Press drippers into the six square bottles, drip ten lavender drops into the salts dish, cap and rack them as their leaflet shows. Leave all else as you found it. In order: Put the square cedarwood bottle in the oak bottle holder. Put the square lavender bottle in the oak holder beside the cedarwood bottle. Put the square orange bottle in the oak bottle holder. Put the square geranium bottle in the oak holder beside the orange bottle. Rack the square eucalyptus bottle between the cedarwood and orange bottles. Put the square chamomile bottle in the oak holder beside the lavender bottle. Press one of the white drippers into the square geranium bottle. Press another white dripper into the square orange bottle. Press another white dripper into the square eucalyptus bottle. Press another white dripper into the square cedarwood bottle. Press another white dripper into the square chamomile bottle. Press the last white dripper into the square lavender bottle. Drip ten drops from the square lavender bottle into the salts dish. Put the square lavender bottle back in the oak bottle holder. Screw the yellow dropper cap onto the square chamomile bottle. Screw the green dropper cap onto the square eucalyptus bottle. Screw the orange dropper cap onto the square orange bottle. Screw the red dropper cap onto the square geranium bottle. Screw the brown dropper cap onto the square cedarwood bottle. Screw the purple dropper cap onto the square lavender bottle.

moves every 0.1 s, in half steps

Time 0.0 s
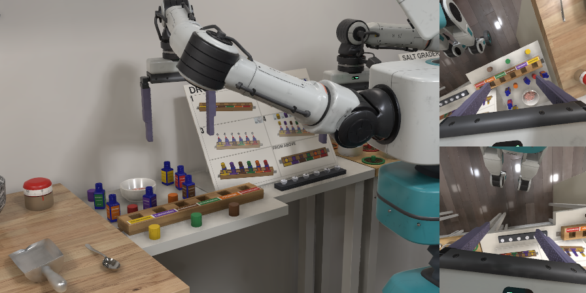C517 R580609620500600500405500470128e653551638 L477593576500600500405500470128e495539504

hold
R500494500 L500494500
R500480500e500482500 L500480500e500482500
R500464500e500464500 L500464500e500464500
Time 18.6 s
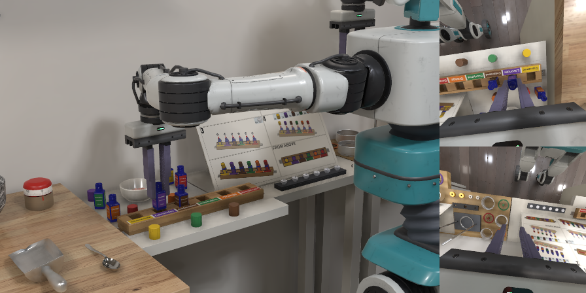C517 R592576675500600500416500446038e664529670 L464627573500600500417500444024e485555501

L499530501
L500524500
L500514500
hold
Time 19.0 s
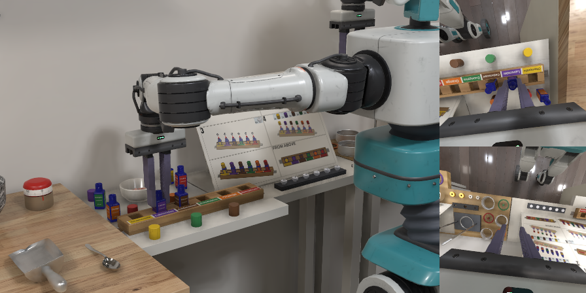C517 R592576675500600500416500446038e664529670 L464631574500600500417500445024e485555502

hold
L500502500500500500514
hold
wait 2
L500500500
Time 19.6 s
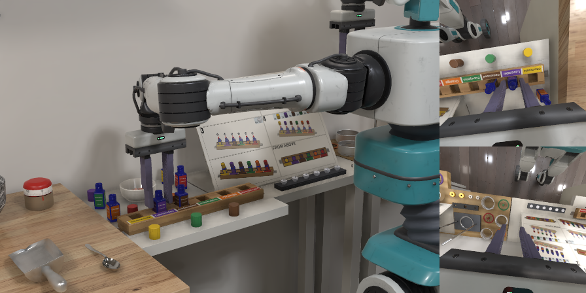C517 R592576675500600500416500446038e664529670 L464632574500600500417500445038e485555502

hold
L500496500
L500482500
L496462499
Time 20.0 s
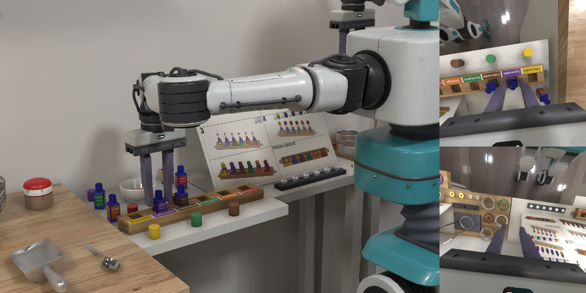C517 R592576675500600500416500446038e664529670 L464630573500600500417500445038e485555502

L480446500
L462442502499502499500
L438464504499506499500e492484526
L419492505500506500500e489484534
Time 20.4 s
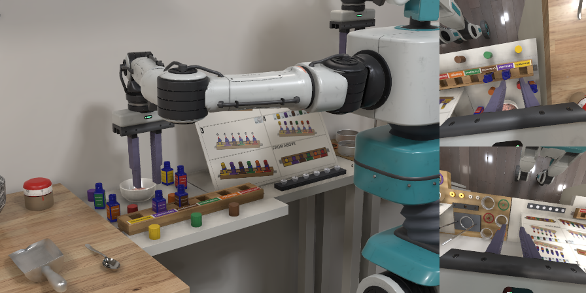C517 R592576675500600500416500446038e664528670 L456619574500600500416500446038e484553504

L418510504500506500500
L424516504500506503500
L442514502500504503500
L462510502
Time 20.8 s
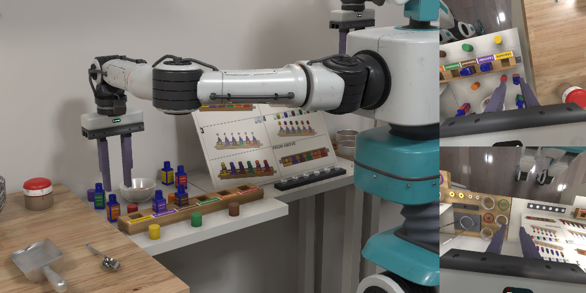C517 R592576675500600500416500446038e664529670 L441622574501600500414501449038e481552512

L482504502
L494502500
hold
hold
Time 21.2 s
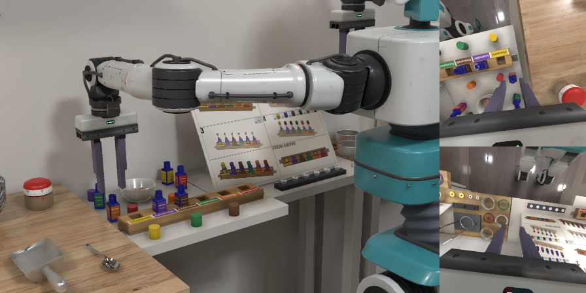C517 R592576675500600500416500446038e664529670 L437622575500600500414500450038e481552513

hold
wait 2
L500514500
L500528500
L500540500
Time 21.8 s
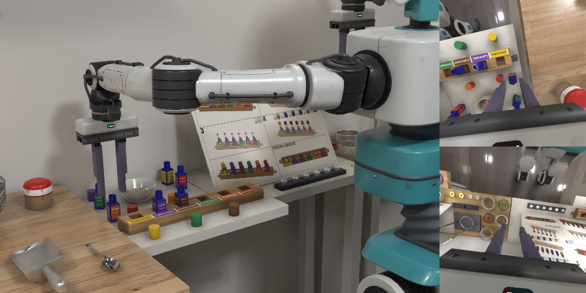C517 R592576675500600500416500446038e664529670 L437625574500600500414500450038e481552513

L500544500
L500538500500498500500
L500526500
L501514499
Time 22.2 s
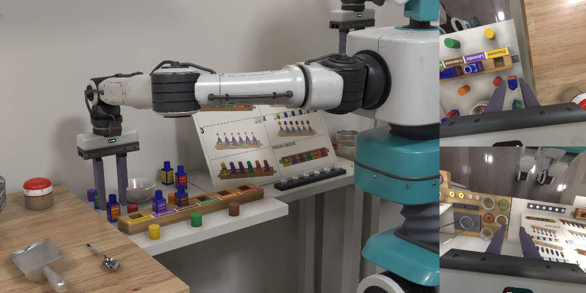C517 R592576675500600500416500446038e664529670 L437633574500600500414500449038e481554514

hold
L500500500
hold
L500500500500500500462
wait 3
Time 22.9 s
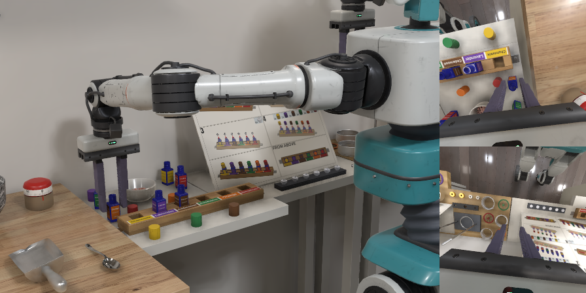C517 R592576675500600500416500446038e664529670 L437634574500600500414500449034e481554514

hold
hold
hold
hold
L500476500
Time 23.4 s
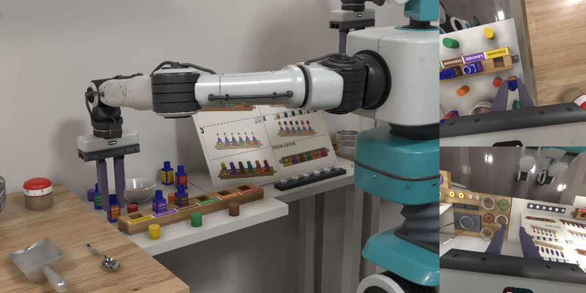C517 R592576675500600500416500446038e664529670 L437634574500600500414500449023e481554514

L501448501
L511422506
L528412511
L554424519e506478489
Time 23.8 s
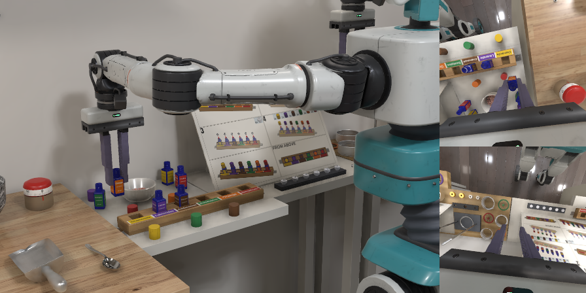C517 R592576675500600500416500446038e664529670 L442617576499600500414500449023e481552512

L578448529499498499500
L592472534
L601492537500498497500
L602500538500496497500
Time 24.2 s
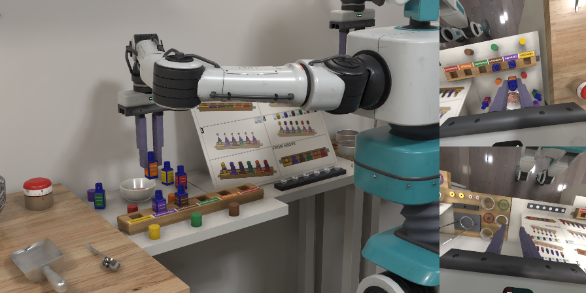C517 R592576675500600500416500446038e664529670 L462611584499600500415499447023e482549511

L602502538
L602502538501498499500
L602502538501498499500e495486531
L602508538500498497500
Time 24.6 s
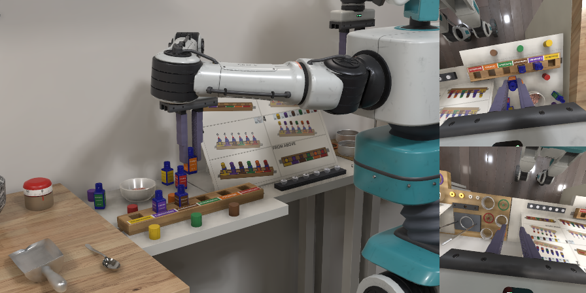C517 R592576675500600500416500446038e664529670 L485612592499600500416499446023e481548516

L598516537500498497500
L581540532
L561560523501498499500
L536558512
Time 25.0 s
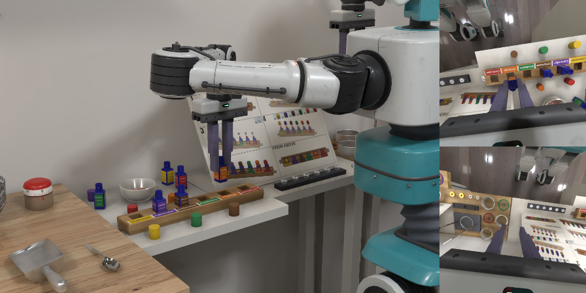C517 R592576675500600500416500446038e664529670 L501621598500600500417499444023e479548526

L513540504
L503520500
L500506500
hold
hold
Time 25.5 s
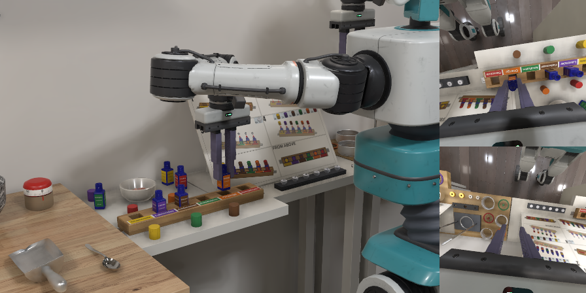C517 R592576675500600500416500446038e664529670 L501625598500600500417500444023e479550527

hold
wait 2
L500512500
L500526500
L500530500
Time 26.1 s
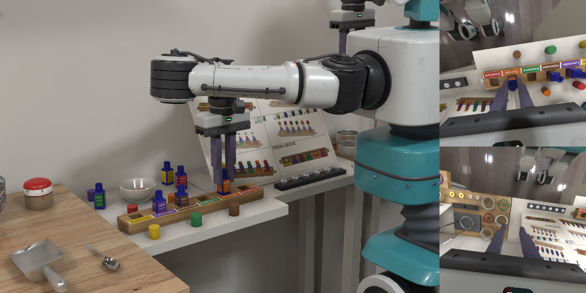C517 R592576675500600500416500446038e664529670 L501629598500600500417500444023e479551527

L499524501e500502506
L500514500e500498503
hold
hold
hold
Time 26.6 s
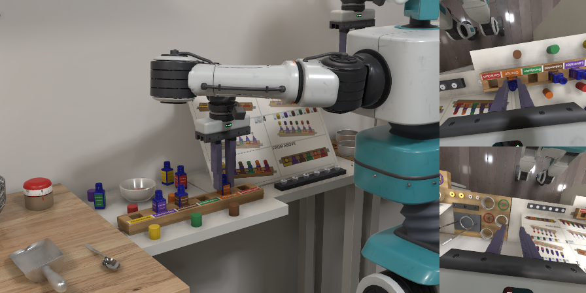C517 R592577675500600500416500446038e665528670 L501632598500600500417500444023e479551528

L500500500500500500514
hold
hold
hold
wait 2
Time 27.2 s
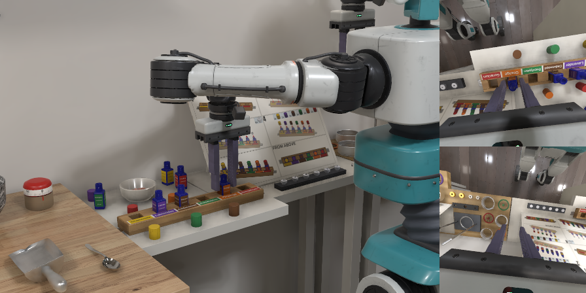C517 R592576675500600500416500446038e665528670 L501632598500600500417500444037e479551528

L500488500500506500500
L499466501501518501500
L497438503503534503500
L497416503504546501500
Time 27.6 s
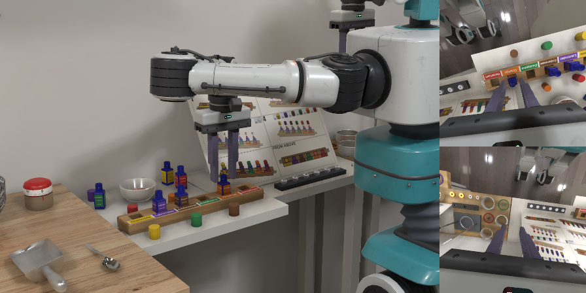C517 R592576675500600500416500446038e665528670 L501624599499600502410500457037e479549526

L489406511504558501500
L472410526506568500500
L455430543506572500500e502478513
L438456557507570501500e502480530
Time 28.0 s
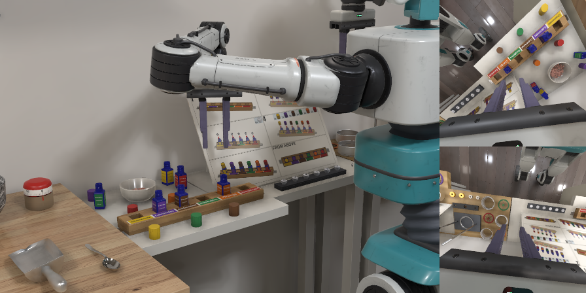C517 R592577675500600500416500446038e665528670 L495605604501600507400501504037e479544526

L427478566507564499500
L424492569507560499500
L427510566507560499500
L433530560507562499500
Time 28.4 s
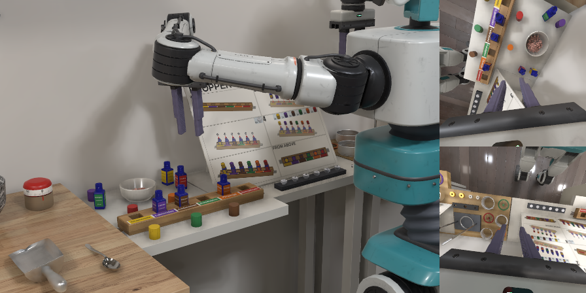C517 R592576675500600500416500446038e664529670 L481602617506599510410501544037e479544537

L452556543507562499500
L480582520507558499500e499530524
L496584504504546499500
L501564499503532500500
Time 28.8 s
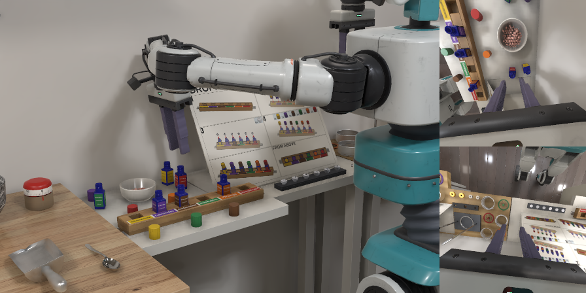C517 R592576675500600500416500446038e664528670 L473618624514599509441501581037e480550545

L501538499503520500500
hold
hold
L500500500
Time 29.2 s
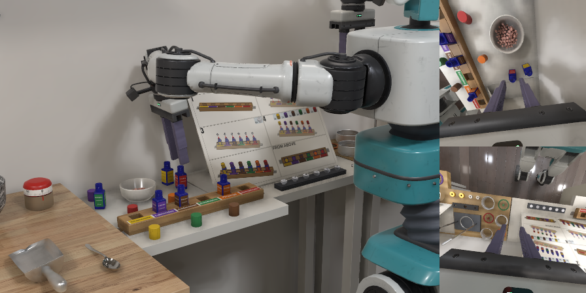C517 R592576675500600500416500446038e664528670 L474622624515598509449500586037e479552545

hold
hold
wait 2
L500514500500502500500
L500530500500506500500
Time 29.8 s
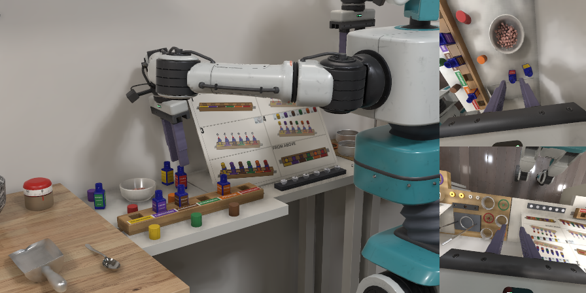C517 R592576675500600500416500446038e664528670 L474624624515598509450500587037e479553545

L500542500500508500500
L500544500500508500500
L500538500500506500500
L500526500500504500500
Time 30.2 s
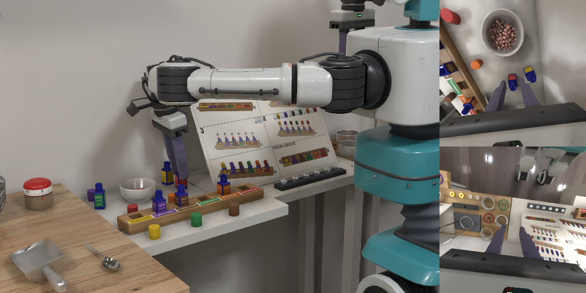C517 R592576675500600500416500446038e664528670 L474633624516598508454500589037e480556546

L500514500
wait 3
L500500500500500500462
hold
hold
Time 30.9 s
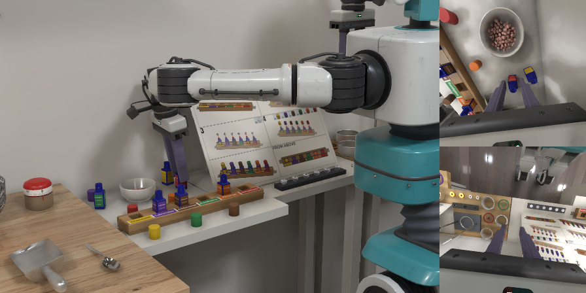C517 R592576675500600500416500446038e664528670 L473634624516598508455500589037e480557546

hold
hold
hold
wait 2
L500476500
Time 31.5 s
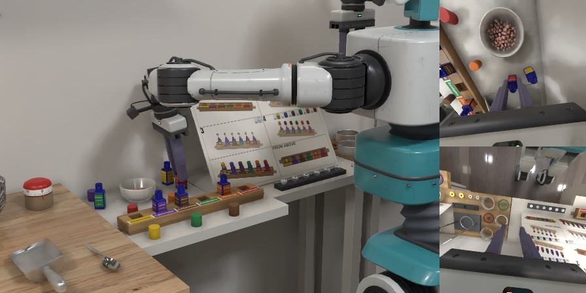C517 R592576675500600500416500446038e664528670 L474634624516598507455501589023e480557546

L500450500e501476496
L500424500e500464500
L503412494
L518422473
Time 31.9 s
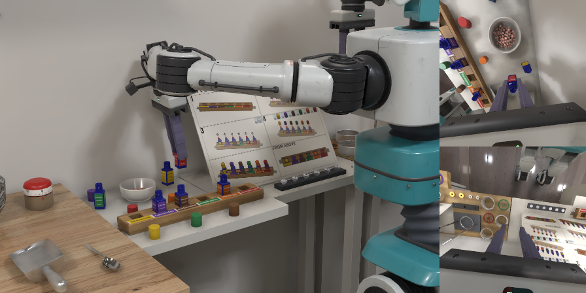C517 R592577675500600500416500446038e664529670 L474619624516598508455500589023e480551545

L536444449500498500500
L554472433500496500500
L567490431499494499500
L583500447499494499500e501500445
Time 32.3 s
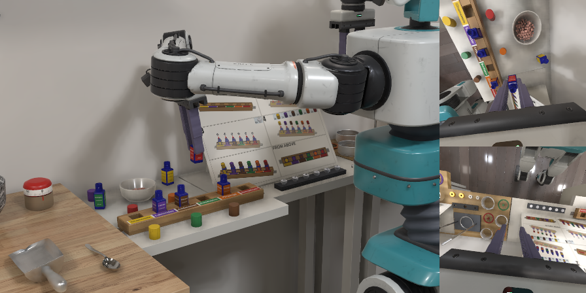C517 R592576675500600500416500446038e664529670 L487611609514599509452499588023e479549530

L594502466499492499500e502492469
L602508485497490497500
L599520499499490496500
L581544503500494497500
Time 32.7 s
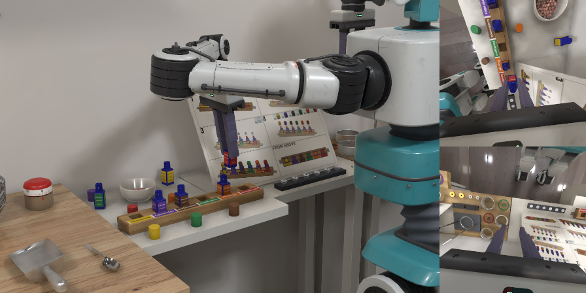C517 R592576675500600500416500446038e664529670 L508615607514599509446500584023e479549527

L557562502501496499500
L533556501
L511538500
L503520500
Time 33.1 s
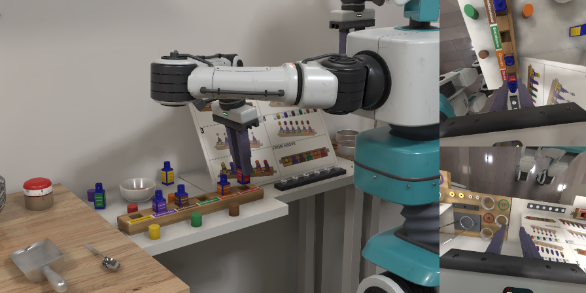C517 R592576675500600500416500446038e664529670 L514625607514598510445500583023e479552530

L500506500500498500500
hold
hold
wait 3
L500512500
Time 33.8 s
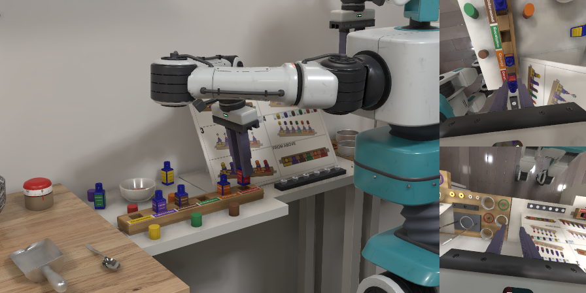C517 R592576675500600500416500446038e664529670 L514625607514598510444500583023e479552530

L500526500
L500528500
L500524500
L500514500
